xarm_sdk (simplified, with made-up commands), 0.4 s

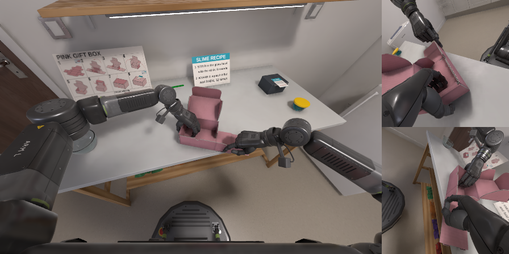R 358 -211 825, 0 1 -100, 38 92 1, 0, tips 33 78 95, 29 110 121, 5 40 64, -10 37 59, -22 37 54. L 469 22 821, 2 10 -99, 22 97 11, 52, tips 15 -13 124, 21 -80 125, 4 -80 125, -13 -81 121, -27 -83 109. Base. Head 0 48. Camera 107 0 1331, 62 0 -79, 0 -100 0
right.set_servo_cartesian([358.0, -211.5, 824.6, 179.6, -0.1, 157.5])
right.set_gripper_position(0)
right.move_thumb(33.0, 78.0, 94.6)
right.move_index(29.4, 110.2, 121.1)
right.move_middle(5.5, 40.4, 64.2)
right.move_ring(-10.0, 37.4, 58.6)
right.move_little(-21.6, 37.3, 54.4)
left.set_servo_cartesian([468.9, 21.8, 820.8, 173.9, 0.0, 167.0])
left.set_gripper_position(461)
left.move_thumb(15.1, -13.4, 124.2)
left.move_index(21.2, -80.5, 125.2)
left.move_middle(3.7, -80.5, 125.3)
left.move_ring(-12.7, -81.0, 121.3)
left.move_little(-27.0, -82.9, 108.8)
base.move(0.0, 0.0, 0.0)
head.move(0.1, 47.6)

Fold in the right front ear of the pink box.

right.set_servo_cartesian([402.3, -198.1, 825.5, 179.6, 0.0, 157.5])
right.move_thumb(33.5, 78.7, 94.8)
right.move_index(28.1, 109.7, 121.3)
right.move_middle(5.5, 40.4, 64.1)
right.move_ring(-10.1, 37.5, 58.4)
right.move_little(-21.3, 37.3, 54.4)
left.set_servo_cartesian([467.0, 23.8, 807.1, 172.1, -0.3, 166.9])
left.set_gripper_position(529)
left.move_thumb(15.2, -13.5, 124.2)
left.move_index(21.4, -93.4, 124.7)
left.move_middle(4.7, -82.6, 126.3)
left.move_little(-27.0, -82.9, 108.7)
head.move(0.2, 47.7)
